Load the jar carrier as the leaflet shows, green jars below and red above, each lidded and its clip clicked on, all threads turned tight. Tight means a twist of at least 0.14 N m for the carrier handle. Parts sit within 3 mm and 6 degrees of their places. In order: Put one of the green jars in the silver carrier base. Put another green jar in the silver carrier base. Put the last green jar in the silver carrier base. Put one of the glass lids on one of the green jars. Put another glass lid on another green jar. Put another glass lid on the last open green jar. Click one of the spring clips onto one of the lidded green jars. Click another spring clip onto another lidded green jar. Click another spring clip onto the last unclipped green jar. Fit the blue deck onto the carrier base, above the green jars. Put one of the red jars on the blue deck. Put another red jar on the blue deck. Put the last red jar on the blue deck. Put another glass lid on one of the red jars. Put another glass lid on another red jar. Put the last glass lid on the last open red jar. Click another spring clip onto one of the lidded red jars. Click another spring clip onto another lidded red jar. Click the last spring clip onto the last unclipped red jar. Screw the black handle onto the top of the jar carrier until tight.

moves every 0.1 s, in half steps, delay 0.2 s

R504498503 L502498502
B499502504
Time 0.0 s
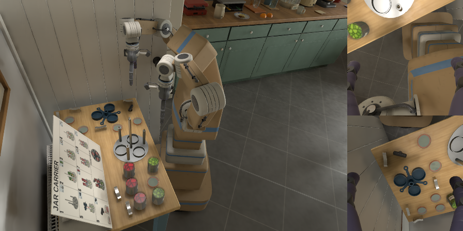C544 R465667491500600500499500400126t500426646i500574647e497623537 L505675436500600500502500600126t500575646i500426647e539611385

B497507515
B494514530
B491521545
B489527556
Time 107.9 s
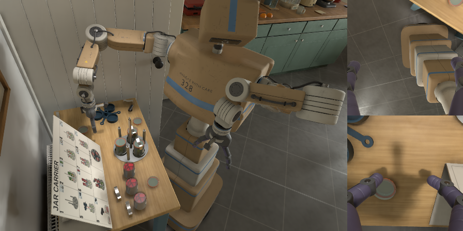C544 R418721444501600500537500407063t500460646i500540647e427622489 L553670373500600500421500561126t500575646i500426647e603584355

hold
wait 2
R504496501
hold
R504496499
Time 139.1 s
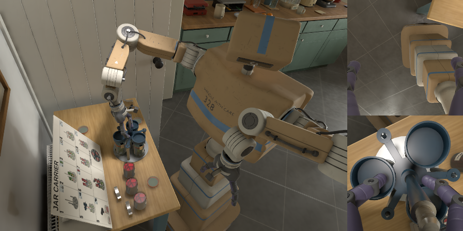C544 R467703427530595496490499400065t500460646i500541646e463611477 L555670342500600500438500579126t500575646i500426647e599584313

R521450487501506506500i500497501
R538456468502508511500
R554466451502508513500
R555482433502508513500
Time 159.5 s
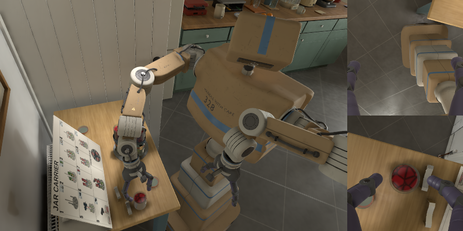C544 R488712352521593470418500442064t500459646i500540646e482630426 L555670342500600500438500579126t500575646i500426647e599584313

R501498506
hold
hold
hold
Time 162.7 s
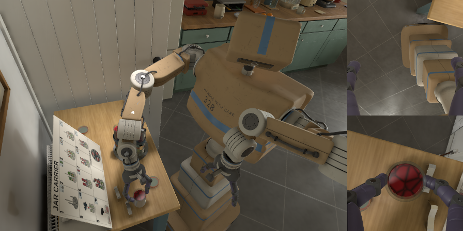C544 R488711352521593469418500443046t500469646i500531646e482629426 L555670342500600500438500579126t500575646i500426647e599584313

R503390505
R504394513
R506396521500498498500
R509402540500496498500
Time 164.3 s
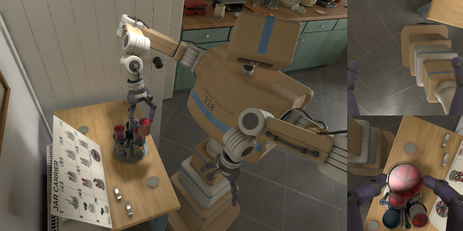C544 R485663409524593471424499435046t500469646i500531646e466601484 L555670342500600500438500579126t500575646i500426647e599584313

R454490597e526488582
R449494592502496500500e526492570
R448502584e518506556
R458532566
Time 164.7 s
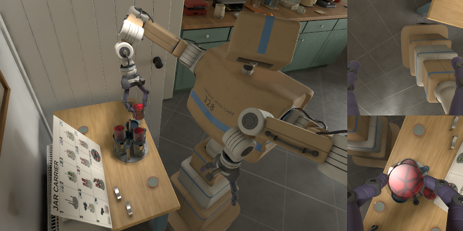C544 R476662429525593472426499432046t500469646i500531646e471600502 L555670342500600500438500579126t500575646i500426647e599584313

R470566543
R486584520502500500500
R497584506
R504574503
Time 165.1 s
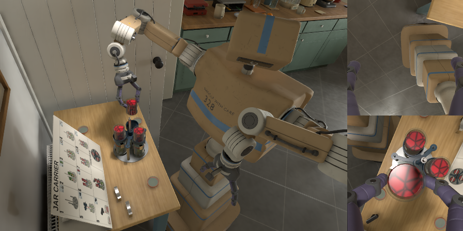C544 R468674439526593472427500432046t500469646i500531646e471607509 L555670342500600500438500579126t500575646i500426647e599584313

R504556501
R504528501
hold
hold
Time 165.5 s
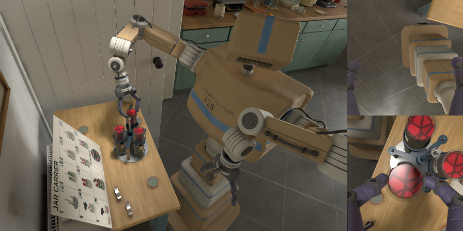C544 R468687439526593472427500432046t500469646i500531646e470613509 L555670342500600500438500579126t500575646i500426647e599584313

R502496500
R502500500
R502516498
R505532497e495504493
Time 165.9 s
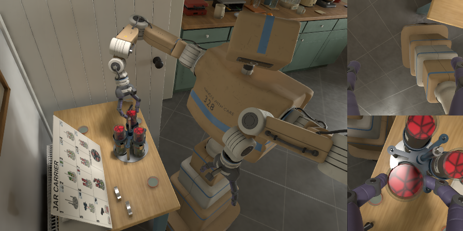C544 R468687439525593472427500432046t500469646i500531646e470613509 L555670342500600500438500579126t500575646i500426647e599584313

R504532499
R502520500
R502508500
R504500501
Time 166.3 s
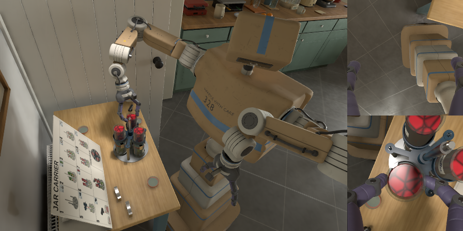C544 R468694439526593472427500432046t500469646i500531646e469614508 L555670342500600500438500579126t500575646i500426647e599584313

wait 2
Rt500513497i500481495
Rt500504499i500493499
Rt500499500i500501500
Rt500497500i500503500
Rt500495500i500505500
Rt500492500i500507500
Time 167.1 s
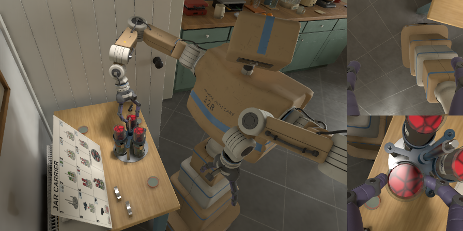C544 R468694439525593472427500432050t500467646i500534646e469615508 L555670342500600500438500579126t500575646i500426647e599584313

R502498498
Rt500497500i500503500
R504492499
R503466496
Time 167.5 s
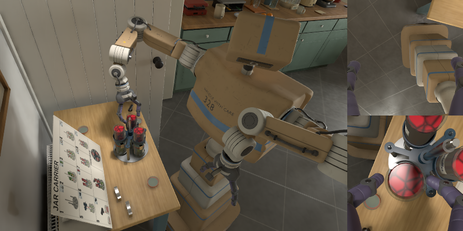C544 R468695439526593472427500432063t500460646i500540646e469615508 L555670342500600500438500579126t500575646i500426647e599584313

R502440490
R502426466502494502500
R503426440504490503500
R505448414507484505500
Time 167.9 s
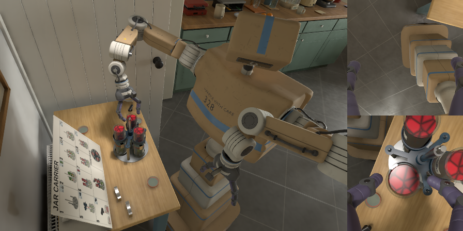C544 R468686437525593472427499432063t500460646i500540646e469610506 L555670342500600500438500579126t500575646i500426647e599584313

R510476398509480508500
R521504396508480510500e492468373
R530520400506478511500
R542532404506478511500
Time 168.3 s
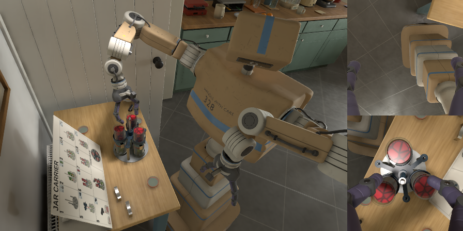C544 R469678418524595481436501423063t500460646i500540646e466601481 L555670342500600500438500579126t500575646i500426647e599584313

R549540409506478511500
R553544418504480513500
R560548424504480513500
R563556434504478513500e539522397
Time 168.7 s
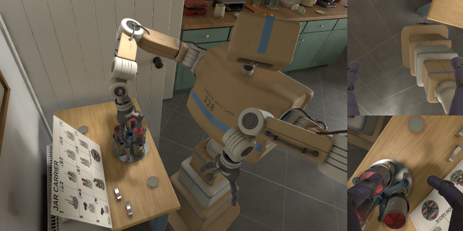C544 R478686398519598490450501413063t500460646i500540646e469602455 L555670342500600500438500579126t500575646i500426647e599584313

R566564441504478513500e544528402
R561572452502480513500e544540414
R558582462502478513500e544552423
R546586472502478513500e542556434
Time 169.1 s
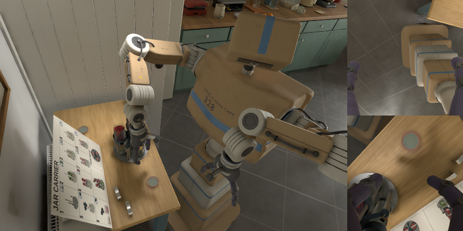C544 R491699384511599497464501407063t500460646i500540646e478608434 L555670342500600500438500579126t500575646i500426647e599584313

R533584484500480512500e540552448
R519574493500484510500
R508560499501488508500
R502532502
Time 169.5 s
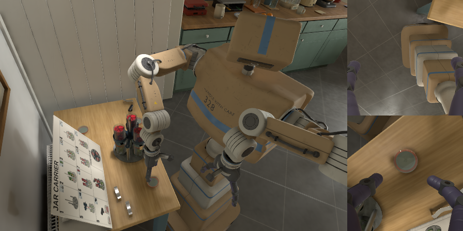C544 R500718378503600500479501402063t500460646i500540646e487619422 L555670342500600500438500579126t500575646i500426647e599584313

hold
hold
hold
hold
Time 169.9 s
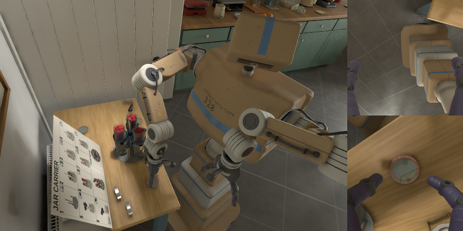C544 R500724377500600500483501401063t500460646i500540646e488622421 L555670342500600500438500579126t500575646i500426647e599584313

hold
R499518504
R499536504
R501538504
R499528504
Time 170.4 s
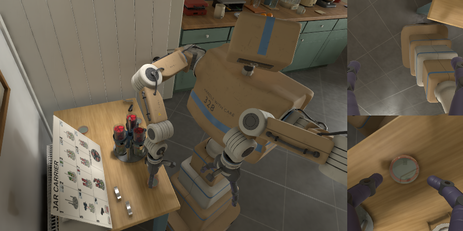C544 R500727378500600500483501402063t500460646i500540646e488626420 L555670342500600500438500579126t500575646i500426647e599584313

R499520504
R501516504e500526502
hold
R500500502
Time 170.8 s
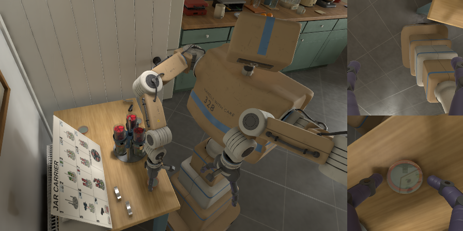C544 R500733378500600500483500402063t500460646i500540646e489631420 L555670342500600500438500579126t500575646i500426647e599584313

hold
hold
Rt500505500i500495500
hold
Rt500505500i500495500
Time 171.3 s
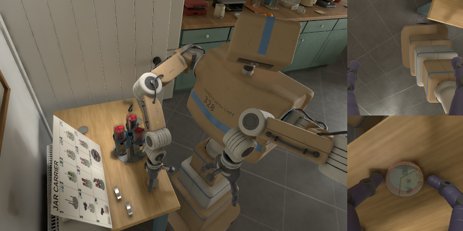C544 R500734378500600500483500402063t500460646i500540646e489631420 L555670342500600500438500579126t500575646i500426647e599584313

Rt500505500i500495500
Rt500505500i500495500
Rt500505500i500495500
Rt500502500i500497500
